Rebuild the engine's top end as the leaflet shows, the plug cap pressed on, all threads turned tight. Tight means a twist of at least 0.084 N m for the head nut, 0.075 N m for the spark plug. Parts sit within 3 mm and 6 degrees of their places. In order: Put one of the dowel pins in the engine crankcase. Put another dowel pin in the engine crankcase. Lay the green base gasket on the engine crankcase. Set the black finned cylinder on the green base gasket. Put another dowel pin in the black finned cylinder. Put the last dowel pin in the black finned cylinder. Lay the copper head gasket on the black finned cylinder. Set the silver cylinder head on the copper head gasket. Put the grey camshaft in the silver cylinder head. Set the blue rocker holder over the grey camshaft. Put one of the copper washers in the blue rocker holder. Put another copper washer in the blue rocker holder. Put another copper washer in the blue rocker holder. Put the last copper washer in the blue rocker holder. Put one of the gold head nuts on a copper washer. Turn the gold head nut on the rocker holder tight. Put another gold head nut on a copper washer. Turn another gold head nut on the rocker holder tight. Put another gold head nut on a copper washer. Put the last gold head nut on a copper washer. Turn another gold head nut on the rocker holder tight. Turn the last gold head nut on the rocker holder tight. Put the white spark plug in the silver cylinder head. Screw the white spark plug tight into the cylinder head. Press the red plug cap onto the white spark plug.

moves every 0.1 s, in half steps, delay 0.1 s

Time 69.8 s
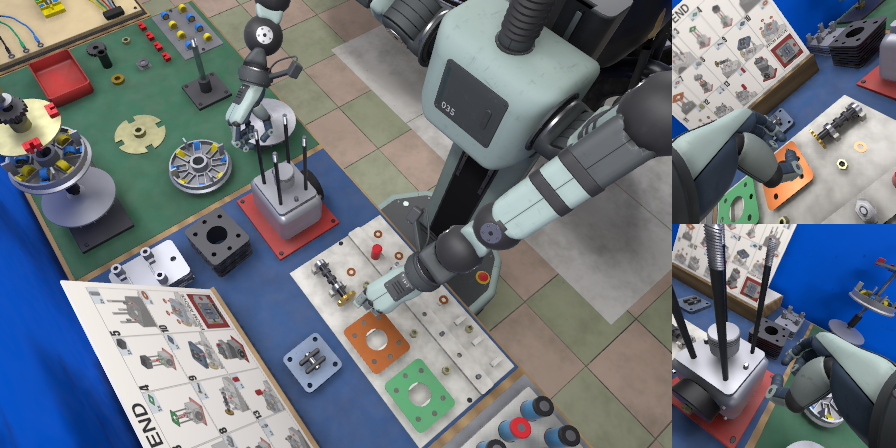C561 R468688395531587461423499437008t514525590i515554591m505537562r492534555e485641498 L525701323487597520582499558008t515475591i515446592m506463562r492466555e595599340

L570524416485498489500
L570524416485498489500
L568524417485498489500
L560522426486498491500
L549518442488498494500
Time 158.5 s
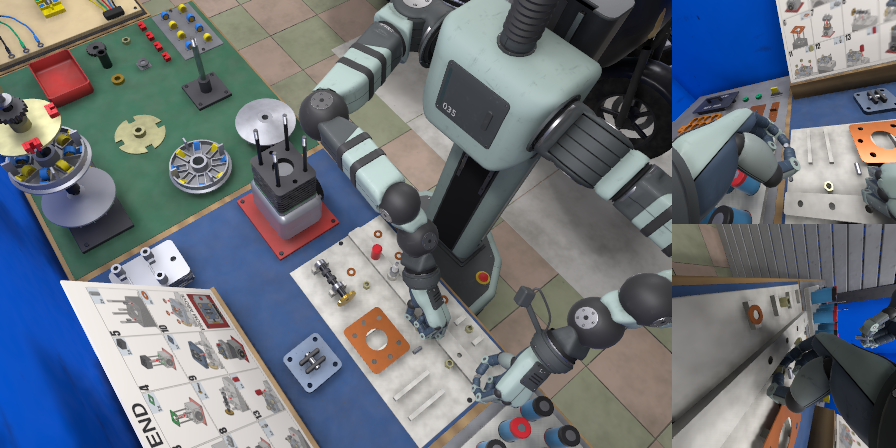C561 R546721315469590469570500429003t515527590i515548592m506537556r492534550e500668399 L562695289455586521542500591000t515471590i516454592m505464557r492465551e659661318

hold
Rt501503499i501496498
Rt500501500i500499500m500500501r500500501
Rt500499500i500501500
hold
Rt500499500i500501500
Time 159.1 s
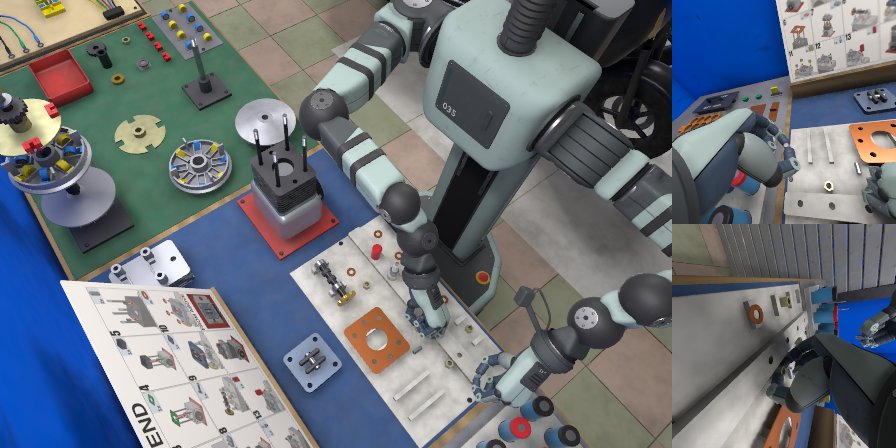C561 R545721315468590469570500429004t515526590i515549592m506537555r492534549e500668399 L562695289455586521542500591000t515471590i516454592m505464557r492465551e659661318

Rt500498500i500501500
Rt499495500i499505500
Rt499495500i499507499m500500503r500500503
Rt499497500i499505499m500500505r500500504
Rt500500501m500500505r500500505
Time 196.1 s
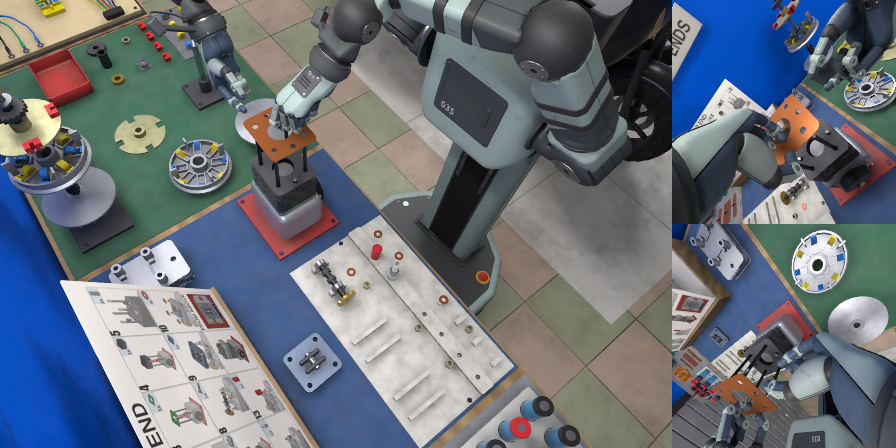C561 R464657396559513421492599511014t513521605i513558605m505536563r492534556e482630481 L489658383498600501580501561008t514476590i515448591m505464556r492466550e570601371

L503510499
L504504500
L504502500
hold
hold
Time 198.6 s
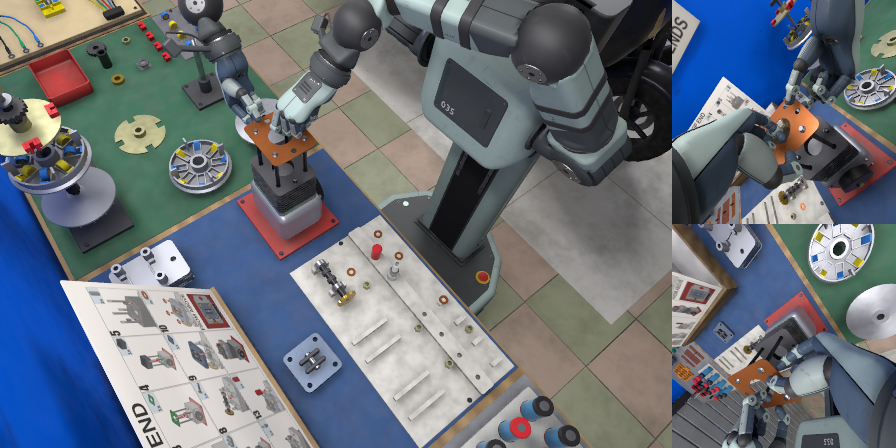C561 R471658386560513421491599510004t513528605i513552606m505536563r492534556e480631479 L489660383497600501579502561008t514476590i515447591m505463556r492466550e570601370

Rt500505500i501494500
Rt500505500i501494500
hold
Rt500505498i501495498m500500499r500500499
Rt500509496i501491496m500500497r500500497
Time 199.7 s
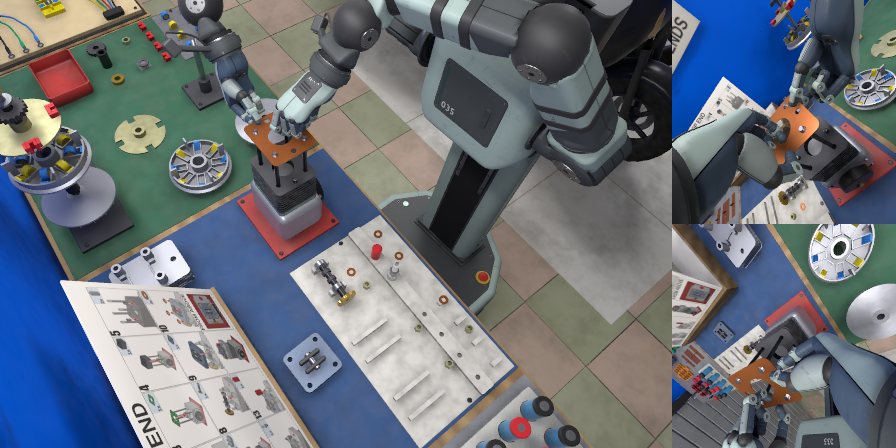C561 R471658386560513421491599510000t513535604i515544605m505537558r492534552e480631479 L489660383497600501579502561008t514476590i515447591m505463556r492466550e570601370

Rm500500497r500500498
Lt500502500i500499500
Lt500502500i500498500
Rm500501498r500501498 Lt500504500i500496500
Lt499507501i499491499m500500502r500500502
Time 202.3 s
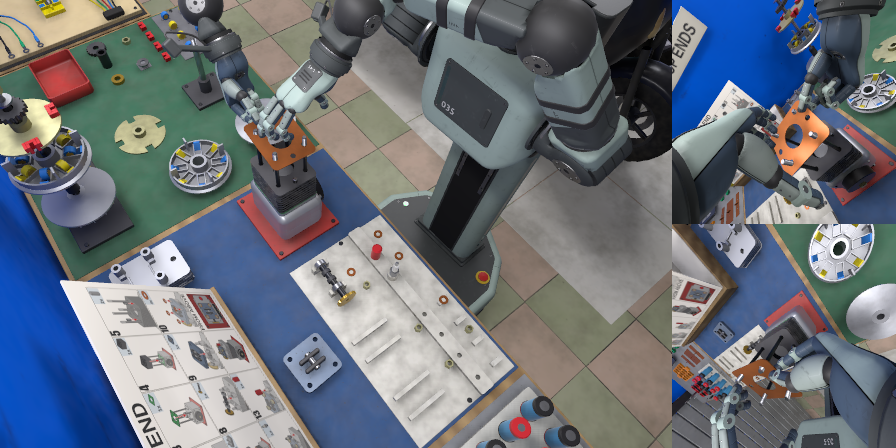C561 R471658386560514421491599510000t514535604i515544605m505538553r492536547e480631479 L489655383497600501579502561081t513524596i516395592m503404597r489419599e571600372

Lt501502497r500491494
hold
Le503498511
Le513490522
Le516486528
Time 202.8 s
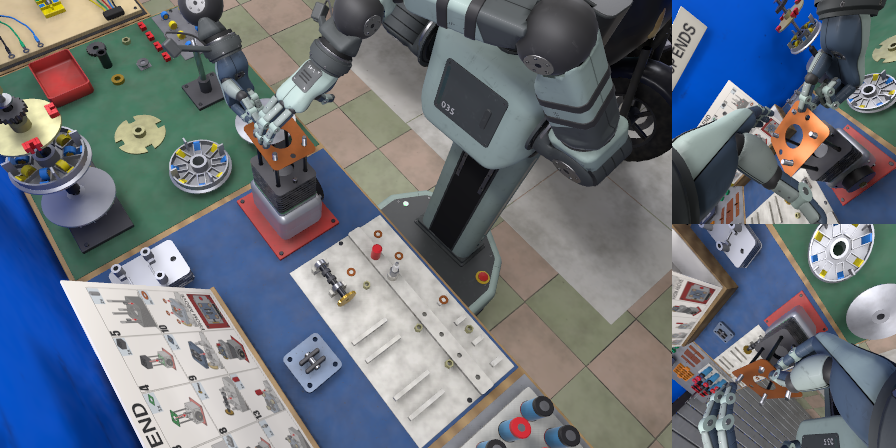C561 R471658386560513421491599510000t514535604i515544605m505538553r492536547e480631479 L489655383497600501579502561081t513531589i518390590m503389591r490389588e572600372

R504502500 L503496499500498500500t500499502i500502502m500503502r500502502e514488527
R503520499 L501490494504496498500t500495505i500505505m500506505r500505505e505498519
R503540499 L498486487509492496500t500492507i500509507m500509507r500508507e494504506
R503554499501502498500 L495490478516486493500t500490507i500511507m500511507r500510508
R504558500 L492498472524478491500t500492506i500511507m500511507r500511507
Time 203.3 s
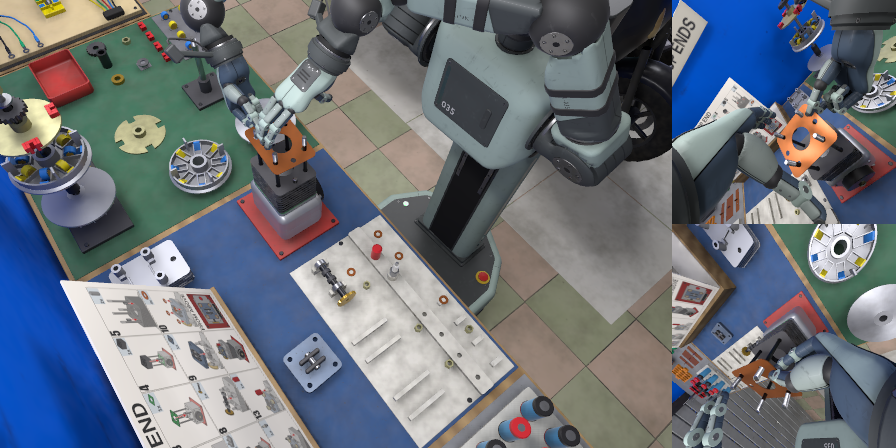C561 R472663386560514421491599510000t514535604i515544605m505538553r492536547e479634480 L489653382499600504577498563081t513527593i518395594m503395596r490393592e575598377

R503552502 L489508461531470491500t500494504i500511507m500511507r500512507
R504542500 L487514452537464490500t500495502m500505503r500507504
R504532500 L487516448541462490500t500495503m500505503r500506503
R504524500 L487518448542460493500t500494503i500503501
R503512499 L488518446540460496500t500499500i500503501m500501500
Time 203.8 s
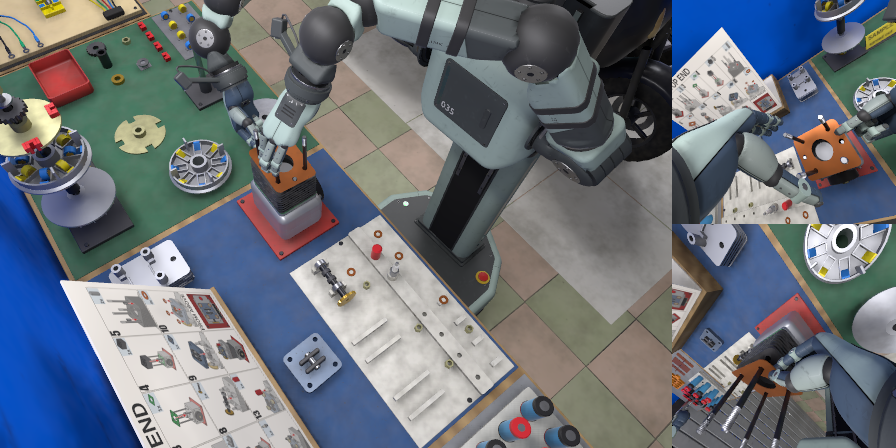C561 R472676386559513421492599511000t514535604i515544605m505538553r492536547e478640482 L484655372503594534555470578081t513516600i518409603m503408604r490407601e566604370

L488520446538458499500t500495501i500505502m500504501
R504500500500502500500 L488520446538458502500t500496501i501500500m500501500
L488522443536456506500i500499500
L488522443534454509500t500499501
L488522443532454510500
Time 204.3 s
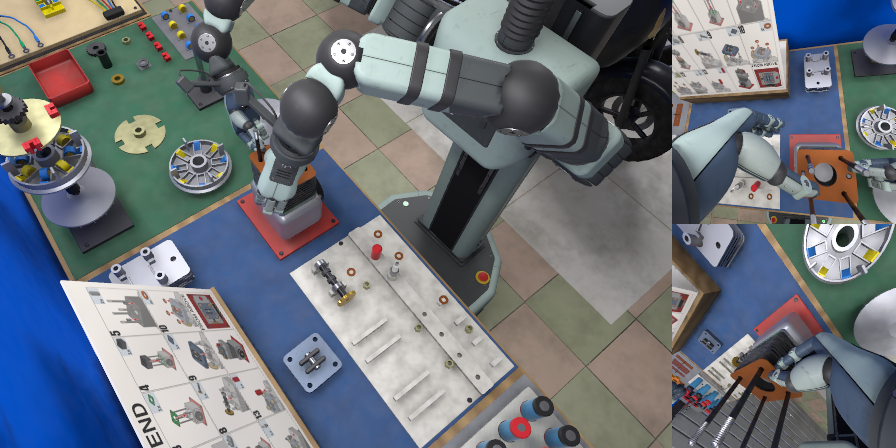C561 R472677386559513420492599510000t514535604i515543605m505538553r492536547e478640482 L479660358483576563524441577081t513510603i518413605m503411605r490409602e562612355

L488524443529452510500
L488524443526450511500
L486524442521448512500
L485522444516448512500
L489518453512456512500
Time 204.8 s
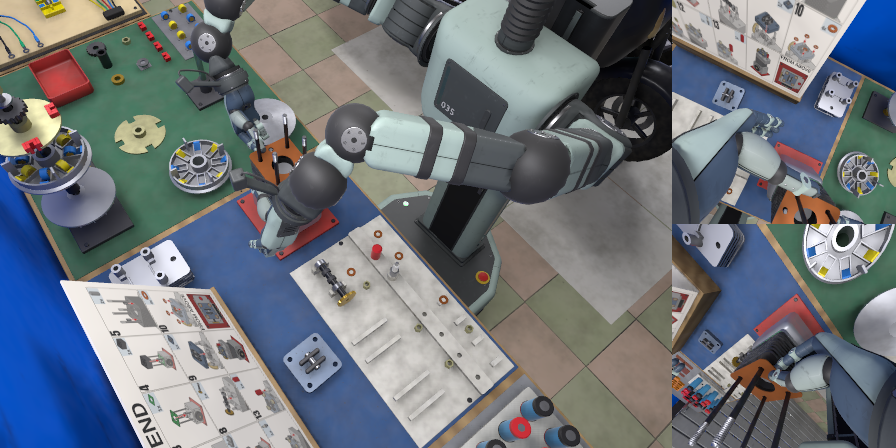C561 R472677386559513420492599510000t514535604i515543605m505538553r492536547e478641483 L473666343447555564498424564081t513510603i518411604m503410605r490409602e565621336

L493514465508466510500
L498508480506480506500
hold
hold
hold
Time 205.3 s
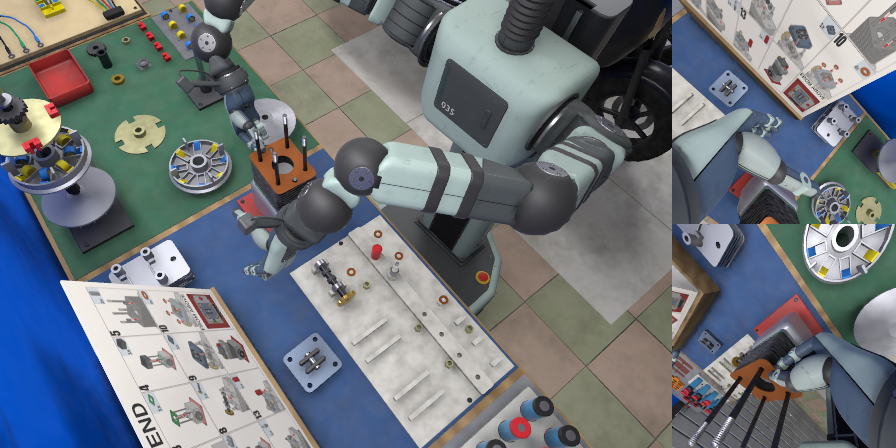C561 R472677386559513420492599510000t514535604i515543605m505538553r492536547e478641483 L470669334428547551487418556081t513510603i518411604m503410605r490409602e568626330

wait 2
Rt502509497i500493497
Rt501503499i500498499
Rt500499500i500501500
hold
Ri500502500
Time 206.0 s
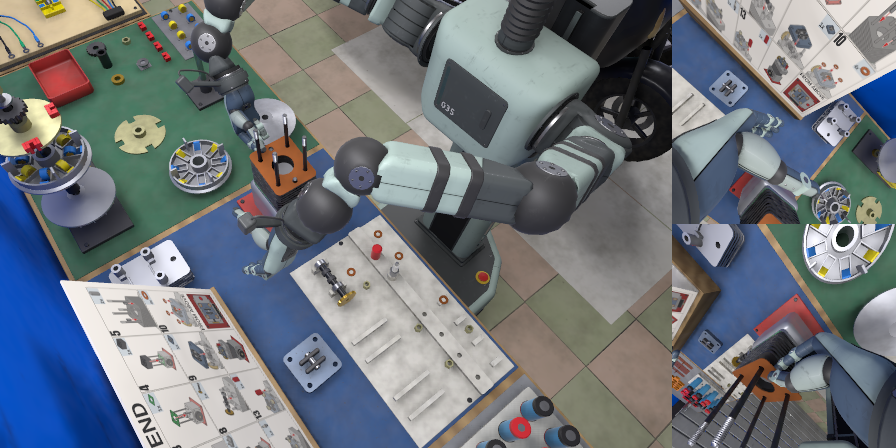C561 R472677386559513420492599510000t514533605i515543605m505538553r492536547e478641483 L470669335428547551487419557081t513510603i518411604m503410605r490409602e568626330

Rt500500499
Rt500498499i500505500
Rt500494499i499510501m500499503r500499502
Rt499494500i498513502m500499506r500499504
R503500499i497515502m500499506r500500505
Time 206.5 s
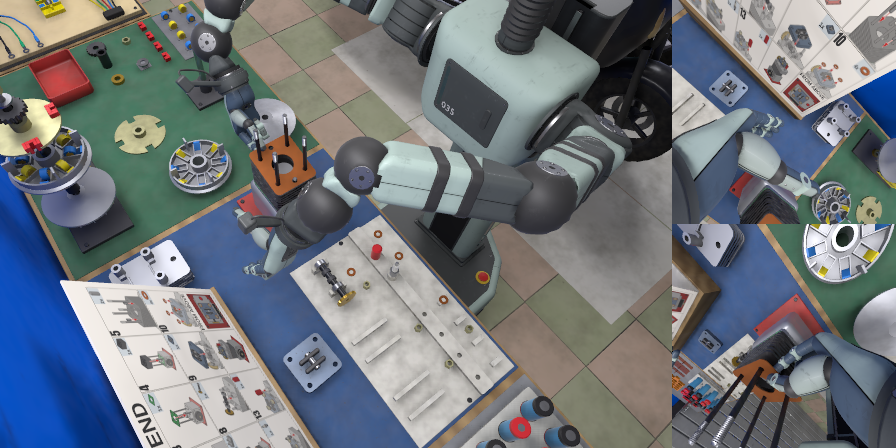C561 R472677386559513420492599510000t514528604i515543603m505537554r492535548e478640483 L470669335428547551487419557081t513510603i518411604m503410605r490409602e568626330

R502502501t499498500i497516502m500500505r500499505
R499506506t499500500i496517502m500500504r500499504
R493508515i496517503m500500502r500499503
R487504522i496517503m500500502
R480500530i496518504r500500501
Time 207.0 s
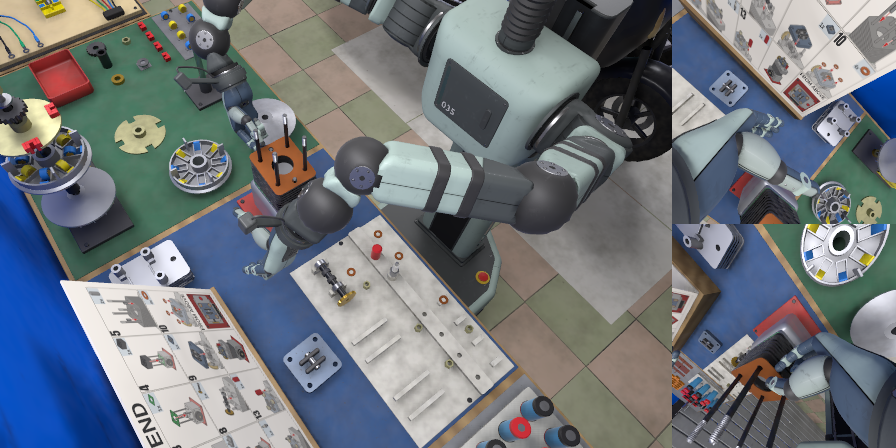C561 R470677388559513420492599510005t513526604i513551603m505536561r492534555e478640483 L470669334428547551487419557081t513510603i518411604m503410605r490409602e568626330

R477488530i499503501 L502498501
R479484531i501492500
R489486522i501489499
Ri501492499
hold
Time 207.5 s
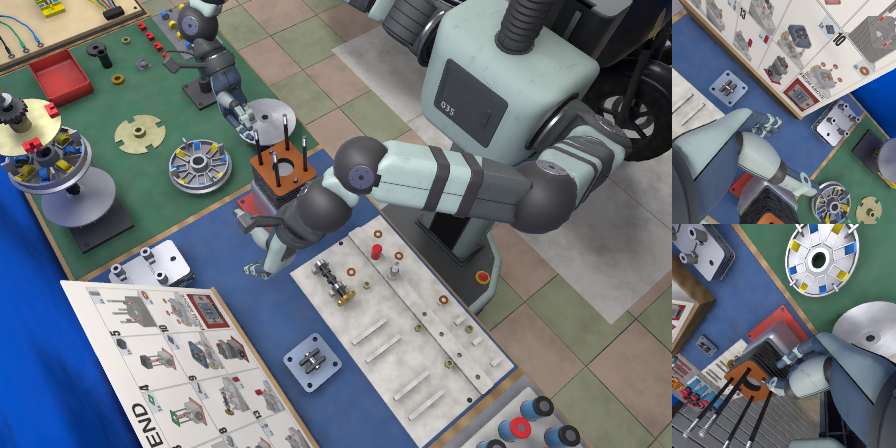C561 R465675395559513420492599510007t512526604i512555606m505536562r492534555e479640486 L470669335428547551487419557081t513510603i518411604m503410605r490409602e568626330

hold
R503494499 L503496499
R503480499e497484493 L504482500e495482504
R504464500e497466493 L504464500e495466504
R504452500e499456495 L504452500e495456504
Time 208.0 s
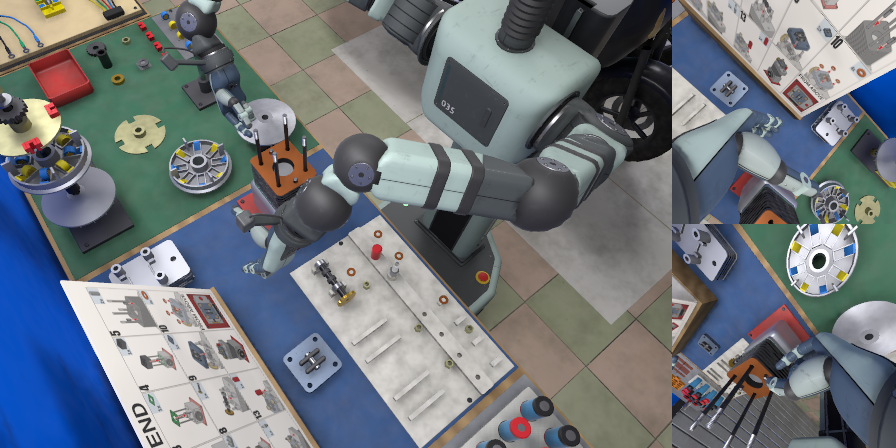C561 R465672395559513420492599510006t512526604i513553605m505536562r492534555e479638486 L470666334428547551487419557081t513510603i518411604m503410605r490409602e568624330

R504450500e499454495 L504450500e494458506
R503454499e499456495 L504454500e494458506
R503466499e498462496 L503466502e495464501
R503482499e498476496 L503482502e495478497
hold
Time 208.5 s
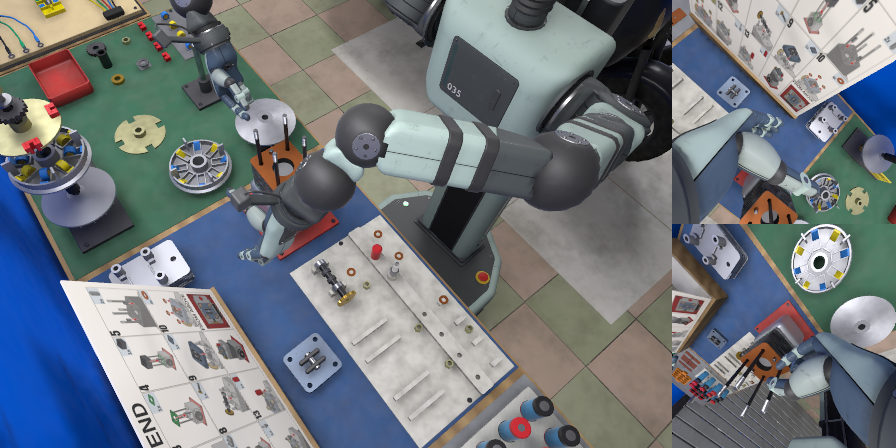C561 R465661395559513420492599510006t512526604i513553605m505536562r492534555e479627485 L470655335428547551487419557081t513510603i518411604m503410605r490409602e568613331

L504500498
hold
hold
hold
Rt500496501i500506500m500501502r500500501
Rt500480502i499520500m499507516r500500510
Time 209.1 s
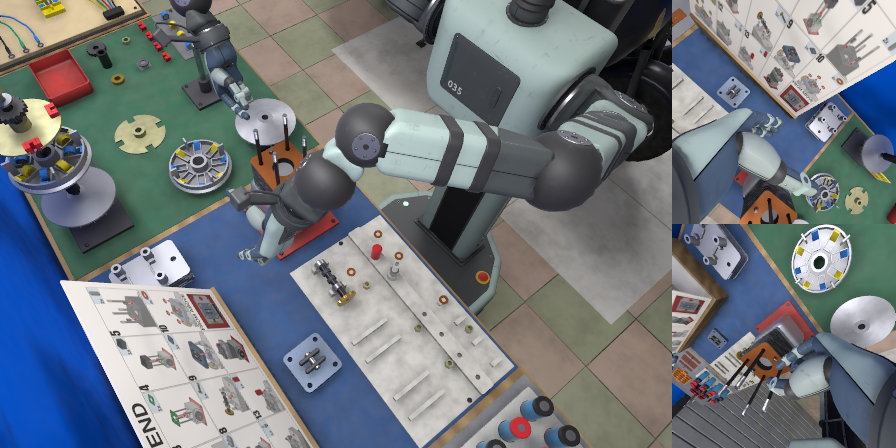C561 R465661395559513420492599510007t512526604i513553605m505536562r492534555e479626486 L470655334428547551487419557081t513510603i518411604m503410605r490409602e568612330

Rt499461497i502543493m497533533r498515532
Rt499453488i504548486m497561529r496552539
Rt499463484i505534486m498560513r496568524
Rt499478486i504518489m502539498r500562500
Rt501491492m502519495
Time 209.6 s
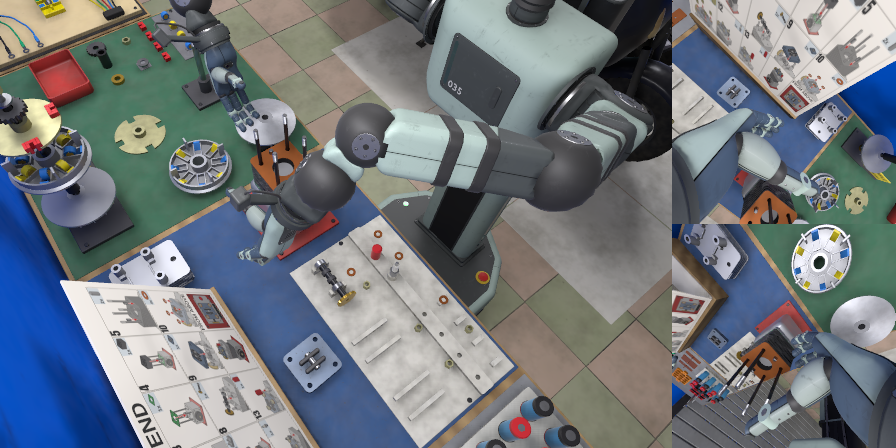C561 R465662395559513420492599510081t511475595i516605593m502596597r488588597e479626486 L470655334428547551487419557081t513510603i518411604m503410605r490409602e568612330

Rm501511495r502514493
R503498499500498500500t502500500i500499501m500503500r501500501 L504500500
R499498497501486503500t501504504i500495504m500496504r500494505 L504522500
R494498494503472507500t500508506i500492506m500491507r500490507 L503548499
R490498489505458510500t500510508i500490508m500494504r500495504 L504564498
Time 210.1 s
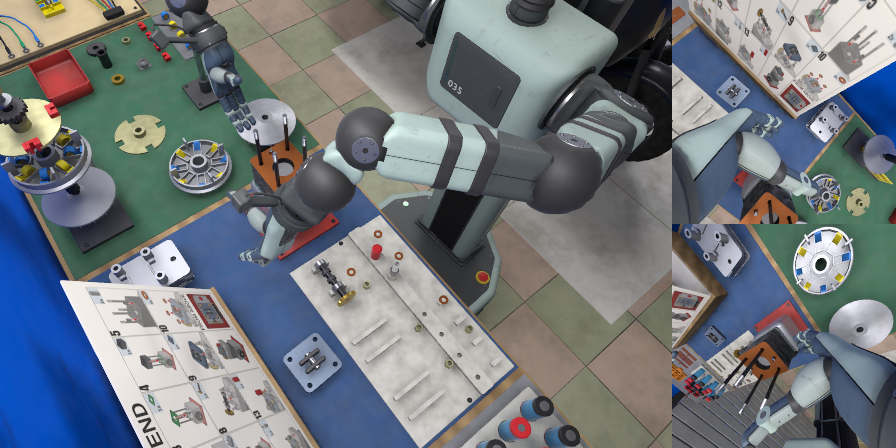C561 R464662395564514425490599510081t513472592i518607592m503606595r490606592e479624483 L470659335428547551487419557081t513510603i518411604m503410605r490409602e568613329

R488498486507448516500t500508506i500496503m500494504r500495503 L504562498
R486496485506446520500i500496503m500496503r500496503 L503540499
R488492488504446524500t500499500m500499501 L504514500
R491492492502452527500t500498498i500495503m500498501
R494494494501458529500t500497497i500498501
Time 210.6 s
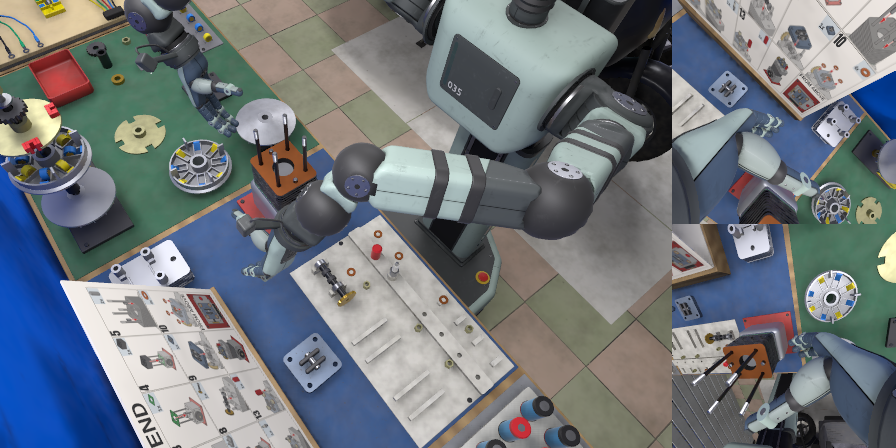C561 R461662392587531462469595507081t513480599i518599599m503599600r490598597e482608452 L470669334428547551487418556081t513510603i518411604m503410605r490409602e568619325

R494496494499460532500t500502501
R492496493496458537500i500499500
R494496491492460540500t500499500i500501500
R498496492490464540500t500501500
R499496495484468542500t500503501i500499500m500499500
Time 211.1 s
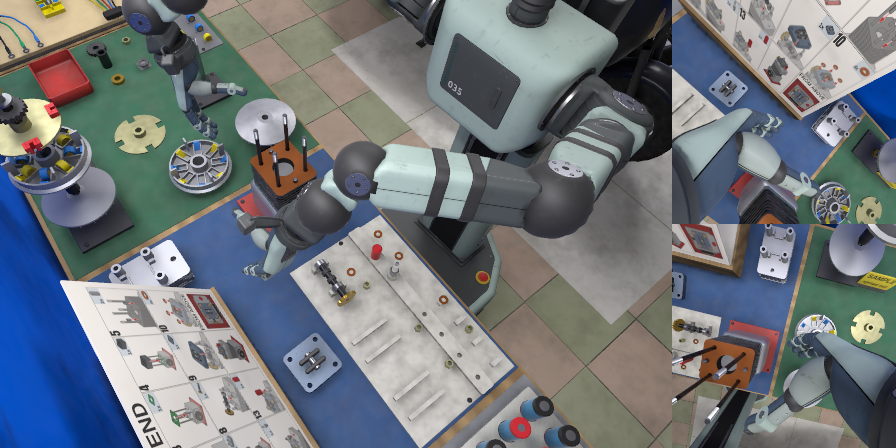C561 R458662391580559493441579486081t513480598i518597599m503597601r490598598e489600442 L470669334428547551487419557081t513510603i518411604m503410605r490409602e568619325

R498496496481468542500t500501500i500499500m500501500
R497496498477468542500m500501500
R498496496472470542500t500499500i500501500
R499496497466472540500
R498496499466472538500
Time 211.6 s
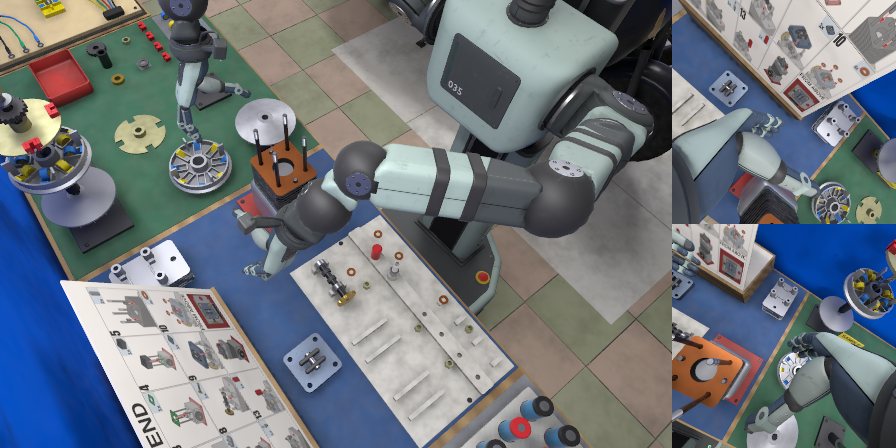C561 R456662390552585497424545453081t513481599i518597599m503598601r490598598e491595457 L470669334428547551487419557081t513510603i518411604m503410605r490409602e568619325

R497498498468470537500
R497502493470468538500
R496508488477464538500
R494510482489460538500
R496512479499462532500
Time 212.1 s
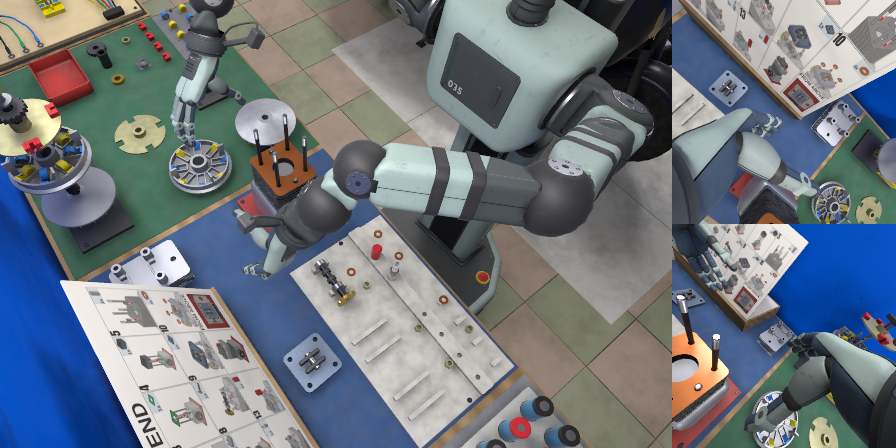C561 R453663388523596485436504424081t513481599i518597600m503598601r490598598e490599475 L470669335428547551487419557081t513510603i518411604m503410605r490409602e568619325

R498512480507466527500
R496514479511466528500
R496516476513462529500
R495520474512458531500
R494522471511456532500
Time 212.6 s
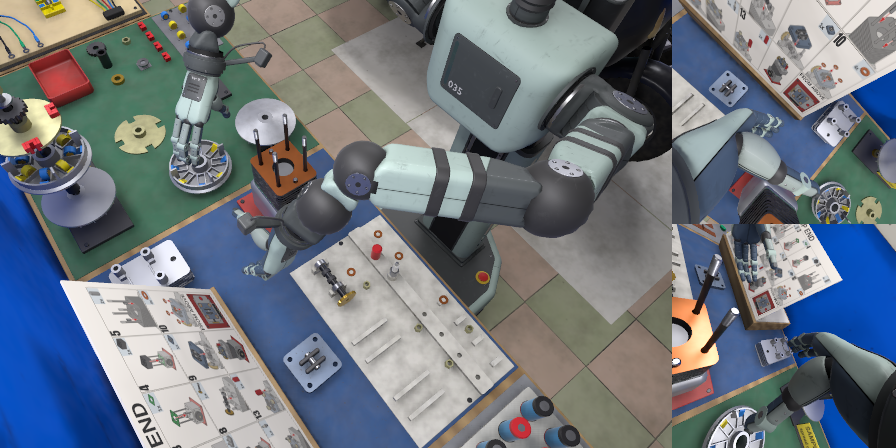C561 R450667382499600497466497406081t513481599i518597600m503598601r490598598e490598468 L470669334428547551487419557081t513510603i518411604m503410605r490409602e568619325

R495520474507458530500
R496516479505464526500
R495516481502464524500
R495518478500462523500
R494522475497456524500
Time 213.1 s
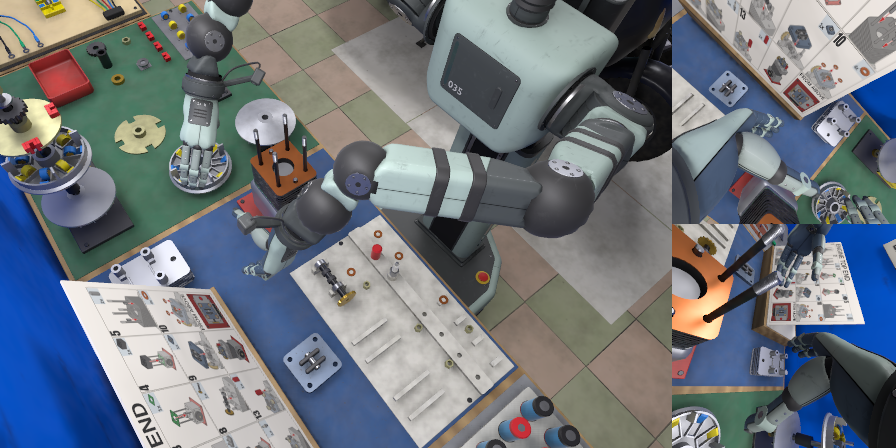C561 R447673375473596497503498400081t513481599i518597600m503598601r490598598e489598459 L470669334428547551487419557081t513510603i518411604m503410605r490409602e568619325

R490524473496450526500
R491522476495454520500
R493518481496464514500
R490522478495466511500
R485530470495464511500
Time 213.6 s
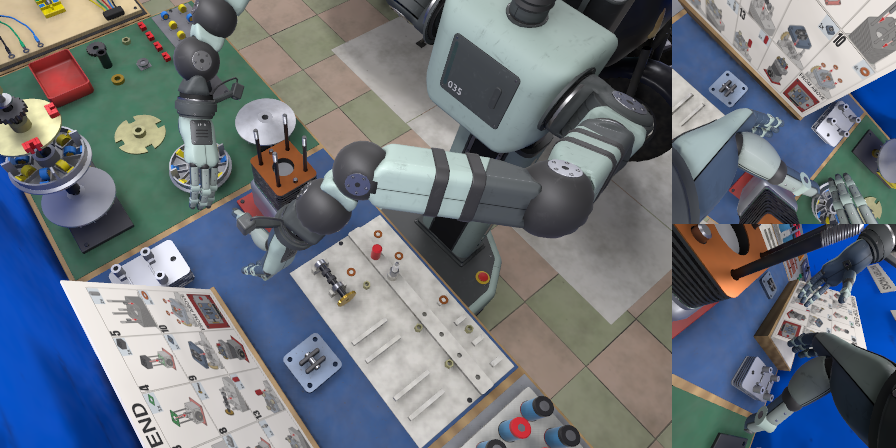C561 R444679368460590481542499409081t513481599i518597600m503598601r490598598e485603454 L470669334428547551487419557081t513510603i518411604m503410605r490409602e568619325

R473544456494470510500
R462558439496478507500
R454566433498488503500
R454566430
R461556441499500502500
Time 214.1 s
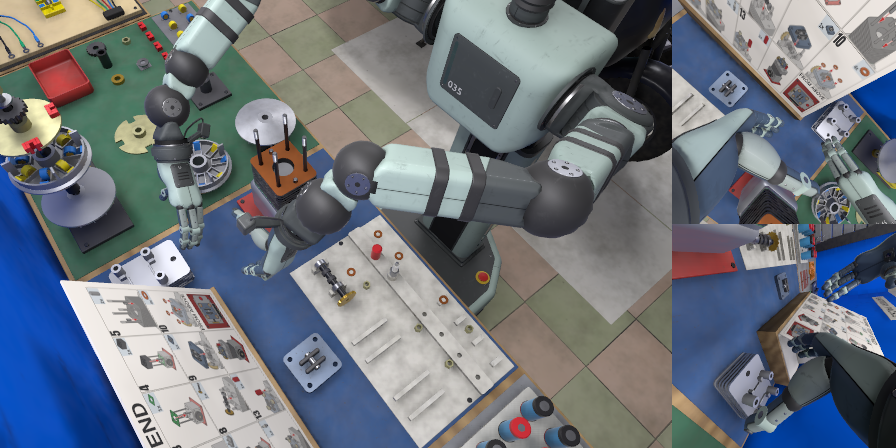C561 R434693353460587470560500420081t513481599i518597600m503598601r490598598e478620439 L470669334428547551487419557081t513510603i518411604m503410605r490409602e568619325

R470542456
R484522476
R495508492
R502498501
hold
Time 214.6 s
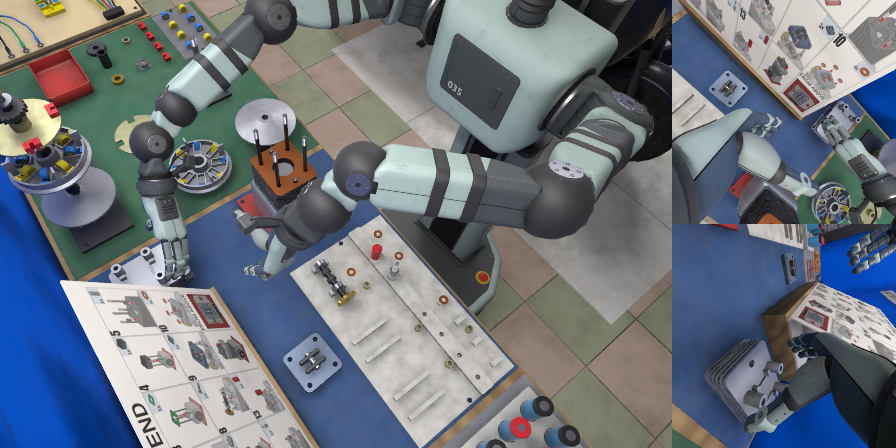C561 R427702345460586470560500420081t513481599i518597600m503598601r490598598e478638427 L470669334428547551487419557081t513510603i518411604m503410605r490409602e568619325

R503498502
R504516500
R505538499
R505548499
R504546500500498500500
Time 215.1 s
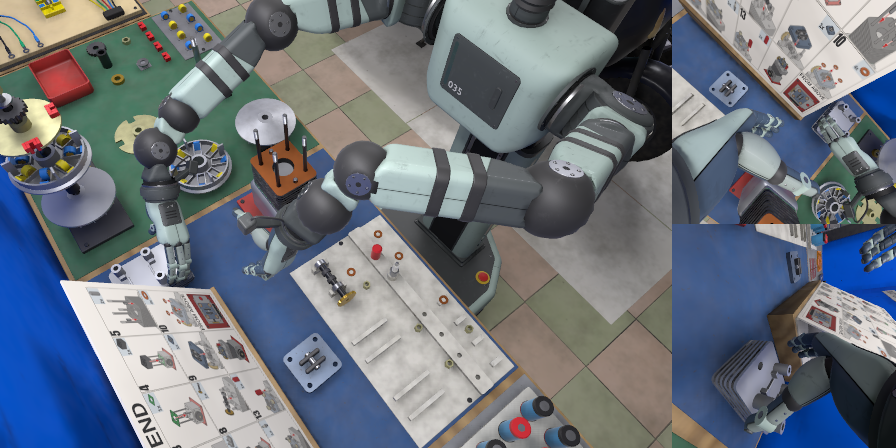C561 R428707345460586470560500420081t513481599i518597600m503598601r490598598e478641426 L470669334428547551487419557081t513510603i518411604m503410605r490409602e568619325

R503538502
R505530503
R506516501
hold
hold
